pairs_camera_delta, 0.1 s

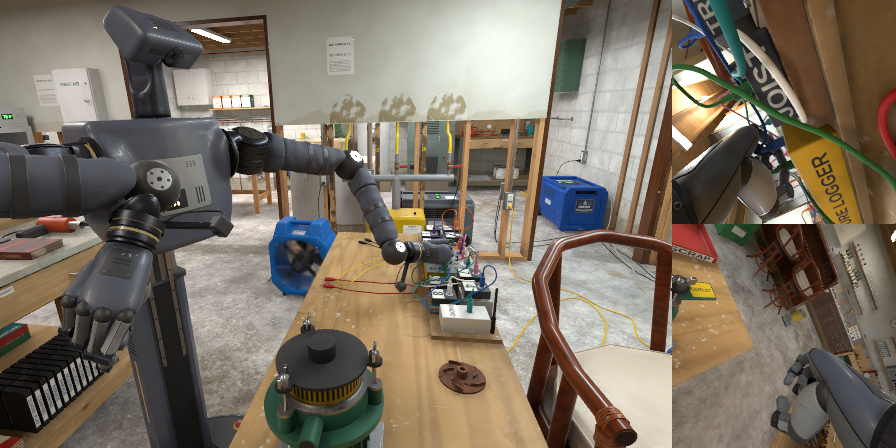R -273 164 450, -30 93 21, 22 28 -93, 7, tips 18 31 107, 18 64 108, 7 43 74, -10 40 66, -21 39 60. L 345 97 1178, 45 -3 89, -89 -7 45, 0, tips 16 -36 106, 19 -56 108, 6 -45 63, -10 -43 56, -22 -41 51. Base. Camera 532, -3 -95 -30

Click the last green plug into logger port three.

R: position x=+0 y=+0 z=+0 thumb thumb_x=+0 thumb_y=-1 thumb_z=+0 index index_x=+0 index_y=+0 index_z=+0 middle middle_x=+0 middle_y=+0 middle_z=+0 ring ring_x=+0 ring_y=+0 ring_z=+0 little little_x=+1 little_y=+0 little_z=-1 | L: position x=-2 y=+7 z=+4 rotation rx=+0.2 ry=+0.1 rz=+0.1 grip=+1 thumb thumb_x=+4 thumb_y=-25 thumb_z=-19 index index_x=+5 index_y=+25 index_z=-20 middle middle_x=+0 middle_y=+0 middle_z=-1 ring ring_x=+0 ring_y=+0 ring_z=+0 little little_x=+0 little_y=+0 little_z=+0 | base forward=+0 left=+0 turn_left=+0.0
